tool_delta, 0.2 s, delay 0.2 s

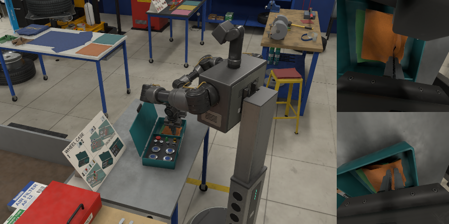R 43 1277 1806, -5 98 -16, 95 0 -32, 9. L 17 1278 1723, 6 98 17, 95 0 -32, 3. Base. Camera 2168, -1 54 84, 100 2 0

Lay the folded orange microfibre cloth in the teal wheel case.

R501506504500500500515 L499504503500500500515 B500500500
